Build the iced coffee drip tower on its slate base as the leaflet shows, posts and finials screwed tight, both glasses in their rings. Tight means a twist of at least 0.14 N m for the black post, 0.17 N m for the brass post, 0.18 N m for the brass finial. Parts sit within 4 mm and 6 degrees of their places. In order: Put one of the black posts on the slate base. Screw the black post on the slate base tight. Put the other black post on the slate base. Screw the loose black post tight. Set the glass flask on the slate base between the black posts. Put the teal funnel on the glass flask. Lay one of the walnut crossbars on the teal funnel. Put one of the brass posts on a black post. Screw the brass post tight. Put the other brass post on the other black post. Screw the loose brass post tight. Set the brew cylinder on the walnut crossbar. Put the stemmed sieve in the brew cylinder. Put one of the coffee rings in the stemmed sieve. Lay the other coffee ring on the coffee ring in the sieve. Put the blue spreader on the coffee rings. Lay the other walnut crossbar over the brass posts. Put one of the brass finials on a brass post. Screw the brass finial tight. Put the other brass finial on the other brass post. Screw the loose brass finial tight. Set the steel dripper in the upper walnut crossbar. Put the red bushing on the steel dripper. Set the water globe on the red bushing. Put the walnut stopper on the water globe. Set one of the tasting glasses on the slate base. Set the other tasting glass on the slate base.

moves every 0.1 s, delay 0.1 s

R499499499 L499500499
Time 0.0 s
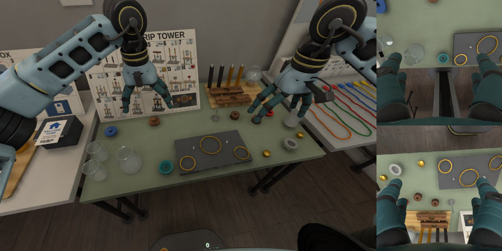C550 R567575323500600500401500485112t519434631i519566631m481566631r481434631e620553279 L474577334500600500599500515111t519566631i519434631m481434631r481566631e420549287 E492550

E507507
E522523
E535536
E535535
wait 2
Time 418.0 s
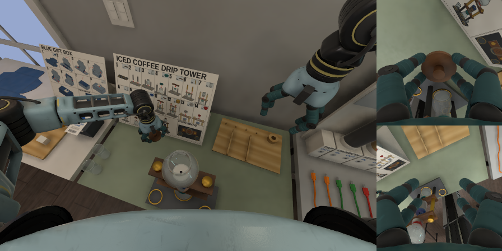C559 R565578302500600500572500431062t519461631i519539631m481539631r481462631e626546263 L469642323500600502588499547038t519526631i519472631m481470631r481528631e404563287 E500558

L524422461498503500500
L523422460498503501500e504468507
L523423459499503501500
L523422459499504501500
L524423459499504500500
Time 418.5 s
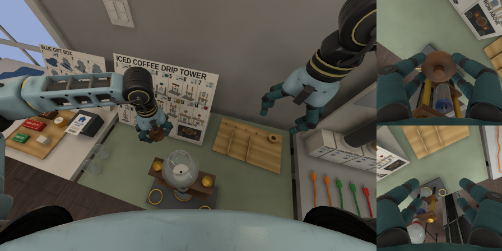C559 R565578302500600500572500431062t519461631i519539631m481539631r481462631e626546263 L478610308500600501590499544038t519526631i519472631m481470631r481528631e405550289 E500558

L524424460498505500500
L524426459498506500500
L524435458498507501500
L525447458499508501500
L526465456499508500500
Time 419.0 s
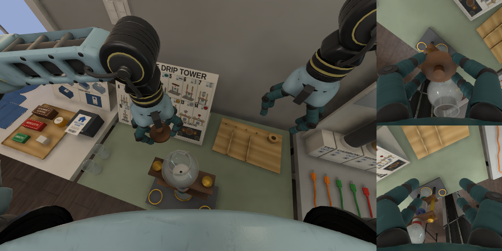C559 R565578302500600500572500431062t519461631i519539631m481539631r481462631e626546263 L488581293500600501593500537038t519526631i519472631m481470631r481528631e414537294 E500558

L528482454498508500500e535479510
L526495456498507500500
L522502463498506500500
L515504473499505500500
hold
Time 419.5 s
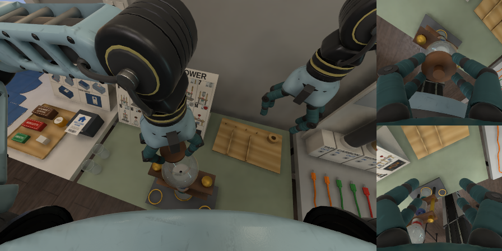C559 R564577303500600500572500431062t519461631i519539631m481539631r481462631e626546264 L498575277499600501596501528038t519526631i519472631m481470631r481528631e426530297 E500558

hold
hold
L499500498
hold
hold
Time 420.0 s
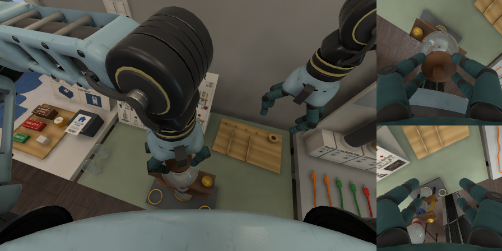C559 R564577302500600500572500431062t519461631i519539631m481539631r481462631e626546263 L500576274499600500597501526038t519526631i519472631m481470631r481528631e428530298 E500558

L500502499
L500504499
L499507500
L499507500499500499500
L499506499
L499505499
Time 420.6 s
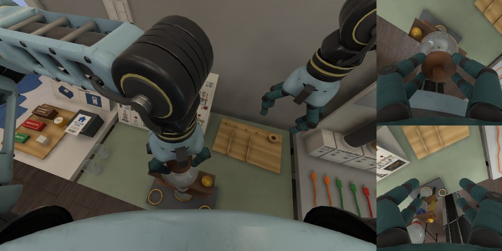C559 R564577303500600500572500431062t519461631i519539631m481539631r481462631e626546263 L500578274500600500597500526038t519526631i519472631m481470631r481528631e428531298 E500558

L499505499
L499505499
L499504499501500500500
L499504498
L499504498
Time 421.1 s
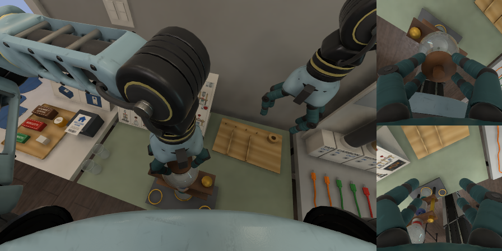C559 R564577302500600500572500431062t519461631i519539631m481539631r481462631e626546263 L500580274500600499597500526038t519526631i519472631m481470631r481528631e428532298 E500558

hold
L499500499
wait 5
Lt499490497i501517495m501518495r501483495
Lt500496500i500507499m500508499r500493499
Lt500501500i500499500m500499500r500501500
Lt500503500i500497500m500497500r500503500
Lt500504500i500495500m500495500r500504500
Lt500511500i500490500m500490500r500510500
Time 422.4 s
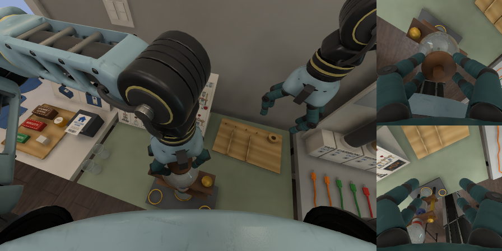C559 R564577303500600500572500431062t519461631i519539631m481539631r481462631e626546263 L500581274500600500597500526043t519529631i519469631m481467631r481531631e428532298 E500558

Lt500511500
Lt499507500i500494500m500496500r500506500
Li500498500
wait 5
L498500498
hold
hold
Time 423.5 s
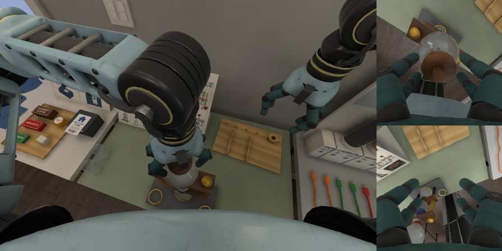C559 R564577302500600500572500431062t519461631i519539631m481539631r481462631e626546263 L500581274500600500597500526062t518539631i519461631m481460631r481539631e428532298 E500558

hold
L498492499t500504500i500496500m500497500r500504500
L498485499t500507500i500492500m500493500r500508500
L498474499r500507500
L498468499
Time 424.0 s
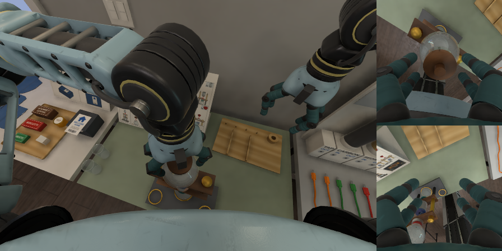C559 R564577302500600500572500431062t519461631i519539631m481539631r481462631e626546263 L500577274500600500597500526073t518545631i519455631m481456631r481545631e427531298 E500558

L492468501499500500500
L482472504497500500500
L464484510496500499500
L447497516494500498500
L433516522494500498500
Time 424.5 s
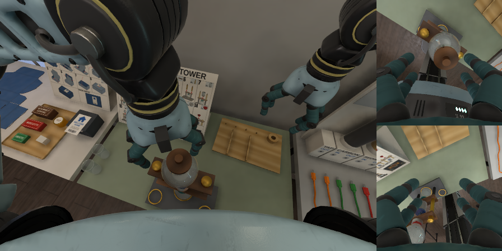C559 R564578303499600500572501431062t519461631i519539631m481539631r481462631e625546264 L491568277502600496597499526076t518546631i519453631m481454631r481546631e417531294 E500558

L426532526494500499500
L426546528494500500500
L429554528495500500500
L433560527495500500500
L436564527496500500500
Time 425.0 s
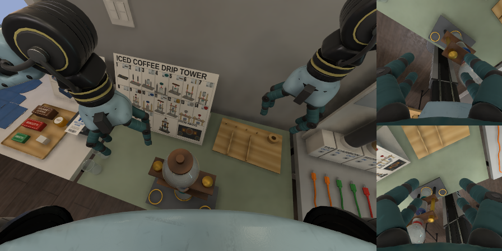C559 R565577302499600500572500431062t519461631i519539631m481539631r481462631e626546263 L464584289505599487596499526076t518546631i519453631m481454631r481546631e390549274 E500558

L437566527497500500500
L438568527497500501500
L438569526498500501500
L438569526498501501500
L438569525499501500500
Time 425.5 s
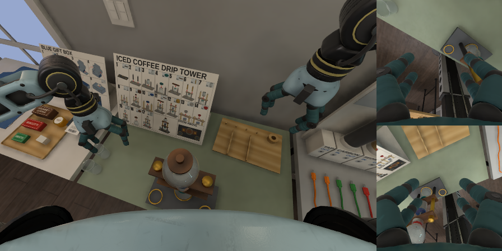C559 R565577303500600500572500431062t519461631i519539631m481539631r481462631e626546263 L442608299506598482596499527076t518546631i519453631m481454631r481546631e382555259 E500558

L438569525499501500500
L438570524499500500500e501509500
L439570524499500501500
L439569523499500501500
L440567523499500501500
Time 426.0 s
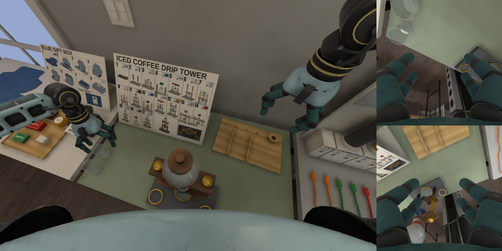C559 R565577303500600500572500431062t519461631i519539631m481539631r481462631e626546264 L415638310508597477596499526076t518546631i519453631m481454631r481546631e382560256 E500558

L445562521499500501500
L451554518499500501500
L462543513
L472532509500501501500
L484519505
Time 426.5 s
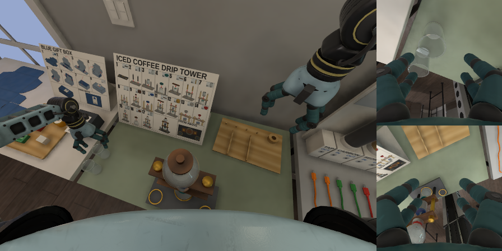C559 R565577302500600500572500431062t519461631i519539631m481539631r481462631e626546263 L397659317508596474596499527076t518546631i519453631m481454631r481546631e387568264 E500558

hold
hold
hold
L500500499
hold
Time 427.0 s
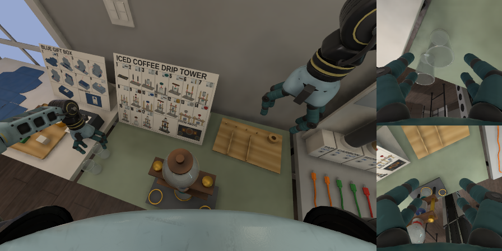C559 R565577302500600500572500431062t519461631i519539631m481539631r481462631e626546263 L395662318507597475597500526076t518546631i519453631m481454631r481546631e388569266 E500558

L500507500t500488500i500512500m500511500r500489500
L501519500
L501527501t500488500i500512500m500511500r500489500
L501527500t500488500i500512500m500511500r500489500
L501519500t500488500i500512500m500512500r500488500
L501510499501500501500t500489500i500512500m500512500r500488500
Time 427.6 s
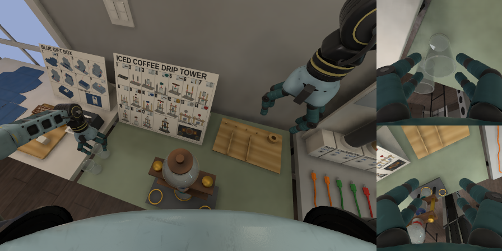C559 R565577302500600500572500431062t519461631i519539631m481539631r481462631e626546263 L395669318507596474597499526045t518530631i519468631m481467631r481533632e392574269 E500558

Lt501500500i500505500m500506500r500494500
Lt500497499i500504499m500506499r500495499
Lt500492497i500512496m500513496r500487496
Lt500486496i500519494m500520494r500480494
Li500520494m500521493r500479493
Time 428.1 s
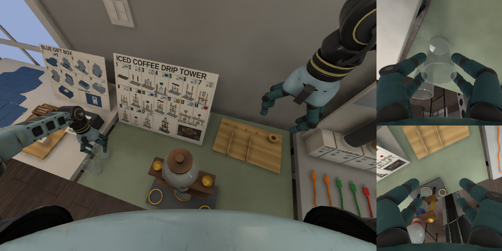C559 R565577303500600500572500431062t519461631i519539631m481539631r481462631e626546264 L395671319507597475597500526036t519525631i519473631m481471631r481528631e392574269 E500558

hold
Lm500521494
L499497499
L500492499
L504484498
L511476498
L524469497
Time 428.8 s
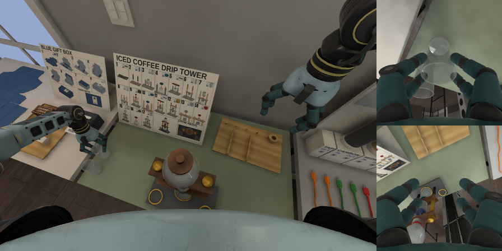C559 R565577302500600500572500431062t519461631i519539631m481539631r481462631e626546263 L395668318506597475597500526034t519525630i519474631m481472631r481528631e390572267 E500558

L536465497
L543465497
L543469498
L536475498
L528481498
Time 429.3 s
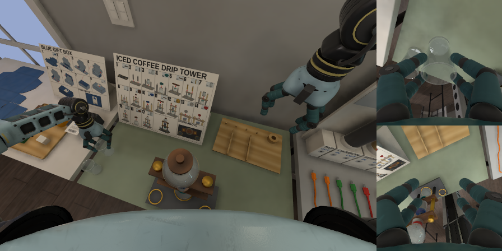C559 R565577302500600500572500431062t519461631i519539631m481539631r481462631e626546263 L409656318506597476597500526034t519525630i519474631m481472631r481528631e387567265 E500558

L517488498
hold
hold
hold
hold
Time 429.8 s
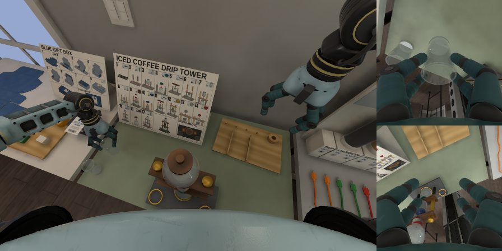C559 R565577302500600500572500431062t519461631i519539631m481539631r481462631e626546263 L415652317507597475597500526034t519525630i519474631m481472631r481528631e387567266 E500558

hold
L501499499
L502499499
L503499499
hold
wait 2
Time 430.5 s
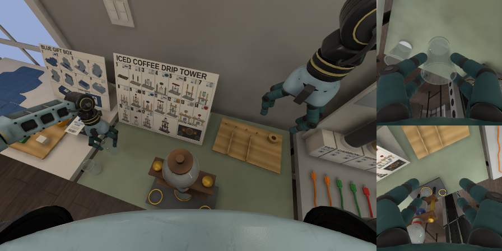C559 R565577302500600500572500431062t519461631i519539631m481539631r481462631e626546263 L415652317507597475597500526034t519525630i519474631m481472631r481528631e387567266 E500558

hold
B494501495
B483502486
B469504475
B457507465
B447509456
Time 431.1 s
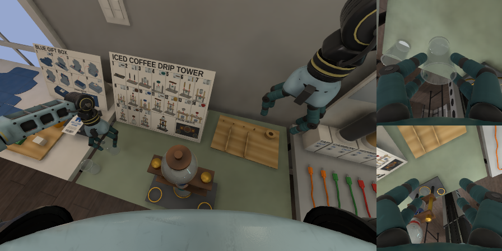C559 R565577301500600499572500431062t519461631i519539631m481539631r481462631e626546260 L415652316507597475597500526034t519525630i519474631m481472631r481528631e387566263 E500558

B439510450
Lt499488497i501519494m501521494r501480494 B435511446
Li501519494m501521494r501480494 B434512445
Li501519494m501521494r501480494 B437512447
Li501519494m501521494r501480494 B441510451
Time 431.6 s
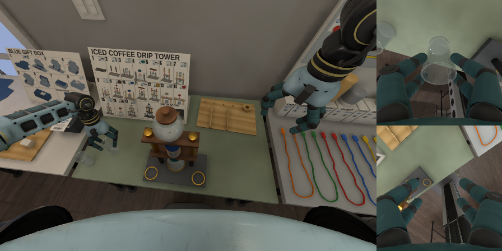C559 R564577302500600500572500431062t519461631i519539631m481539631r481462631e626546258 L415652318506597475597500526034t519525630i519474631m481472631r481528631e387567265 E500558

Li501519494m501521494r501480494 B449508458
Li501519494m501521494r501480494 B459506466
Li501519494m501521494r501480494 B472504477
Li501519494m501521494r501480494 B486502488
Li501519494m501521494r501480494
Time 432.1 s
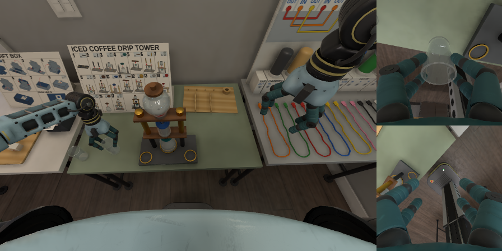C558 R565577303500600501572501431062t519461631i519539631m481539631r481462631e626546265 L415652319507597476597500526034t519525630i519474631m481472631r481528631e387567268 E500558

Li501519494m501521494r501480494
Li501519494m501521494r501480494
Li501519494m501521494r501480494
Li501519494m501521494r501480494
Li502519494m502521494r502480494
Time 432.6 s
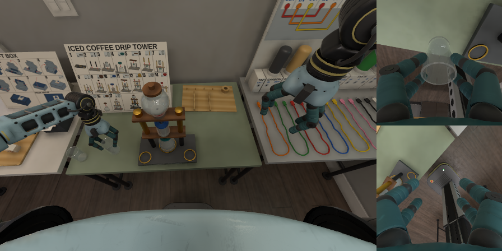C559 R565577302500600500572500431062t519461631i519539631m481539631r481462631e626546262 L415652317507597475597500526034t519525630i519474631m481472631r481528631e387567265 E500558

Li502519494m502521494r502480494
Li502519494m502521494r502480494
Li502519494m502521494r502480494
Li502519494m502521494r502480494
Li502519494m502521494r502480494
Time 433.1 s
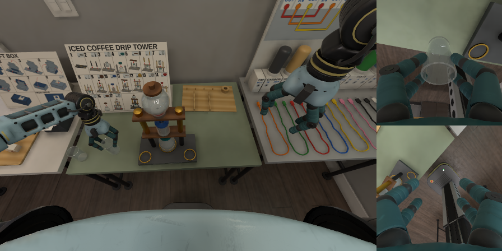C559 R565577302500600500572500431062t519461631i519539631m481539631r481462631e626546263 L415652317507597475597500526034t519525630i519474631m481472631r481528631e387567265 E500558

Li502519494m502521494r502480494
Li502519494m502521494r502480494
L506501499500493500500i502519494m502521494r502480494
L514503497500482500500i502519494m502521494r502480494
L524505495500466500500i502519494m502521494r502480494
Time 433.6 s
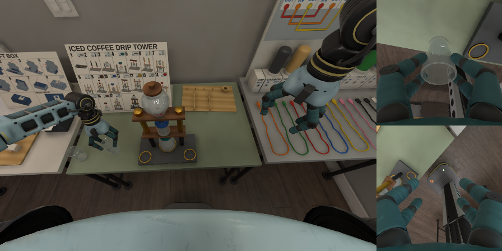C559 R565577302500600500572500431062t519461631i519539631m481539631r481462631e626546263 L416652317507597475596500529034t519525630i519474631m481472631r481528631e387567266 E500558

L531506494500450500500i502519494m502521494r502480494
L537508493500438500500i502519494m502521494r502480494
L541509492500430500500i502519494m502521494r502480494
L544510492500426499500i502519494m502521494r502480494
L547510491501425499500i502519494m502521494r502480494
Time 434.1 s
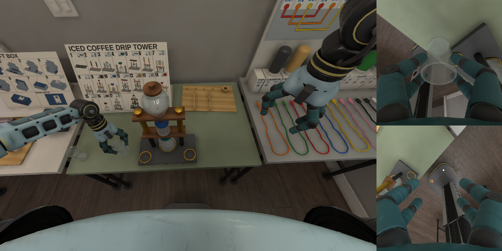C559 R565577302500600500572500431062t519461631i519539631m481539631r481462631e626546263 L429656316521597487551501586034t519525630i519474631m481472631r481528631e386568262 E500558

L546510491501430499500i502519494m502521494r502480494
L543510491501437499500i502519494m502521494r502480494
L536508493500449498500i502519494m502521494r502480494e504508503
L526506494500461498500i502519494m502521494r502480494
L516503496500475499500i502519494m502521494r502480494
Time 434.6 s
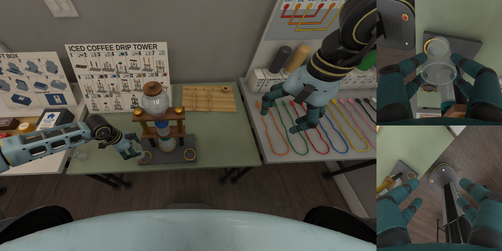C559 R565577303500600500572500431062t519461631i519539631m481539631r481462631e626546264 L446660313524597509465500594034t519525630i519474631m481472631r481528631e386571260 E500558

L508501497500486499500i502519494m502521494r502480494
Li502519494m502521494r502480494
Li502519494m502521494r502480494
L500499499500500500500i502519494m502521494r502480494
Li502519494m502521494r502480494
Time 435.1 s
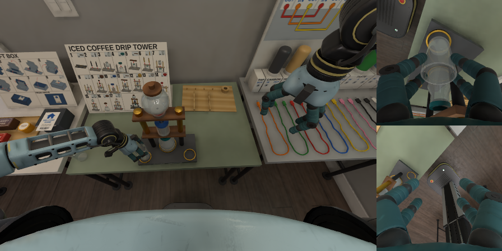C559 R565577303500600500572500431062t519461631i519539631m481539631r481462631e626546263 L449661313523597513450500587034t519525630i519474631m481472631r481528631e386572260 E500558

L500500499i502519494m502521494r502480494
L500502499500500501500i502519494m502521494r502480494
L500504498i502519494m502521494r502480494
L500506498499500502500i502519494m502521494r502480494
L500506498i502519494m502521494r502480494
L500506498i502519494m502521494r502480494
L500505498i502519495m502521494r502480494
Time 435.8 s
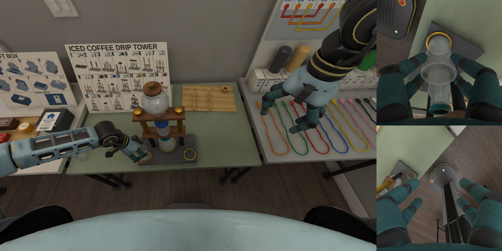C559 R565577303500600500572500431062t519461631i519539631m481539631r481462631e626546263 L449663313521597512450500587034t519525630i519474631m481472631r481528631e387573261 E500558

L500505499i502519495m502521494r502480494
L500505499i502519494m502521494r502480494
L500505499i502519494m502521494r502480494
Li502519494m502521494r502480494
L500502499i502519494m502521494r502480494
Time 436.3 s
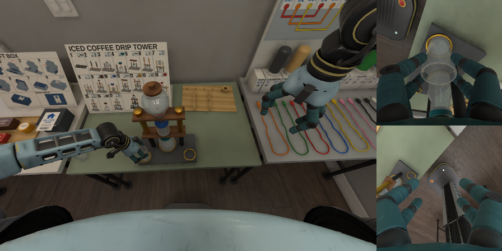C559 R565577303500600500572500431062t519461631i519539631m481539631r481462631e626546263 L449665312521597512450500587034t519525631i519474631m481472631r481528631e388574262 E500558

Li502519494m502521494r502480494
Li502519494m502521494r502480494
L500499499i502519494m502521494r502480494
Li502519494m502521494r502480494
Li502519494m502521494r502480494
Li502519494m502521494r502480494
Li502519494m502521494r502480494
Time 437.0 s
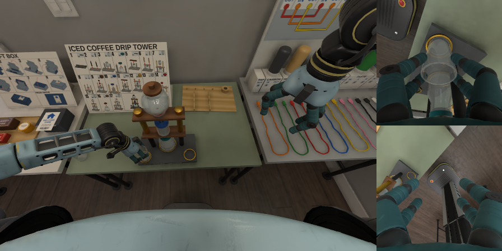C559 R565577303500600500572500431062t519461631i519539631m481539631r481462631e626546264 L449665312521597512450500587036t519525631i519473631m481471631r481528631e388574262 E500558

Li502519494m502521494r502480494
L500500499t500493498i501510497m501512497r501489497
Lt500499500i500501500m500501500r500499500
Lt500502500i500498500m500498500r500502500
Lt500504500i500496500m500496500r500504500
Lt500510500i500491500m500491500r500509500
Lt500512500i500489500m500490500r500510500
Lt500508500i500492500m500494500r500506500
Li500497500m500498500r500502500
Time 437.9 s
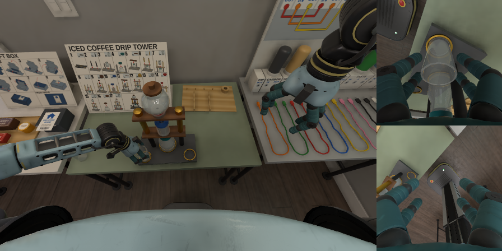C559 R565577303500600500572500431062t519461631i519539631m481539631r481462631e626546263 L449665312521597512450500587058t519537631i519463631m481462631r481538631e388574262 E500558

Lm500501500
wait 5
L499499499
hold
hold
hold
L500495500t500505500i500495500m500495500r500504500
L500489499t500509500i500491500m500491500r500509500
L500482499
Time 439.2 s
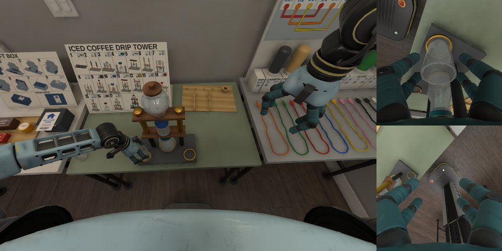C559 R565577303500600500572500431062t519461631i519539631m481539631r481462631e626546263 L449664313521597512450500587066t519542631i519459631m481459631r481541631e387574261 E500558

L499477499500501500500i500494500
L493474501500506500500
L484473504500513500500
L467476508500524500500
L451480511500534500500
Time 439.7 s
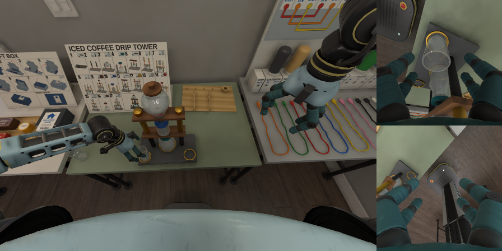C559 R565577303500600500572500431062t519461631i519539631m481539631r481462631e626546264 L445654314522597509460500592076t519546631i519454631m481454631r481547631e384568259 E500558

L436485513500543500500
L428489514500549499500
L423494511499554499500
L423498508499558499500
L425501503500561500500
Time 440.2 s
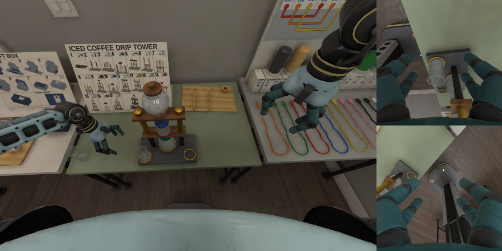C559 R565577303500600500572500431062t519461631i519539631m481539631r481462631e626546264 L420651318524597495517501598076t519546631i519454631m481454631r481547631e382564256 E500558

L427505499500563500500
L428508496500564500500
L430511494500565500500
L431514493500564501500
L433516492500562502500
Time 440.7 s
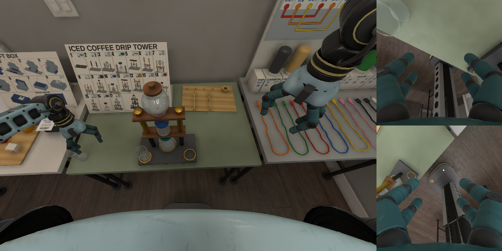C559 R565577302500600500572500431062t519461631i519539631m481539631r481462631e626546263 L388654317512597477591499542076t519546631i519454631m481454631r481547631e385567261 E500558

L440516493500556502500
L448515494499548502500
L461513495499537502500
L472510496500526502500
L484506498500516502500
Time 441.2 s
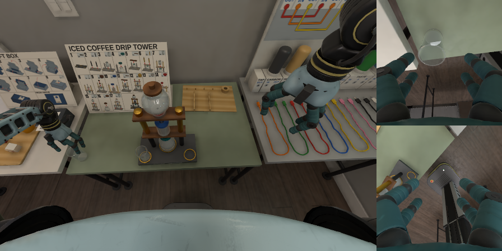C559 R565577302500600500572500431062t519461631i519539631m481539631r481462631e626546263 L367660315496597474598499481076t519546631i519454631m481454631r481547631e387570264 E500558

hold
hold
hold
L500500499
hold
hold
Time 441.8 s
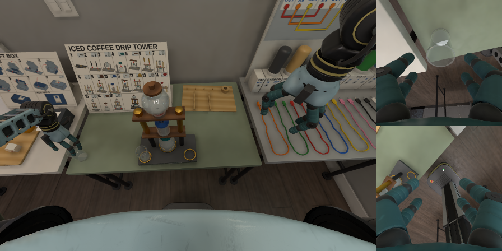C559 R565577302500600500572500431062t519461631i519539631m481539631r481462631e626546263 L365661315493596475597501474076t519546631i519454631m481454631r481547631e388570264 E500558

L502514499501500499500t500487500i500512500m500511500r500488500e506505508
L503527499
L503532499t500487500i500512500m500511500r500488500
L502526499t500488500i500512500m500511500r500488500
L501515499t500488500i500512500m500512500r500488500
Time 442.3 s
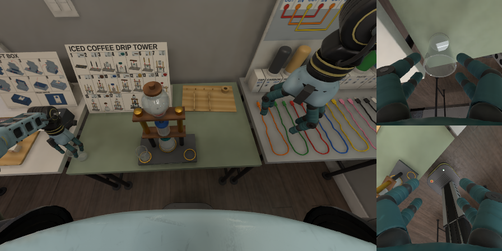C559 R565577302500600500572500431062t519461631i519539631m481539631r481462631e626546263 L366669315494597475597499474048t519531631i519466631m481465631r481534631e392575268 E500558

L501507499t500490500i500512500m500512500r500488500
Lt500501500i500506500m500506500r500494500
Lt500497499i500505498m500506498r500495498
Lt500492497i500513496m500514496r500488496
Lt500486496i500520494m500520494r500480494
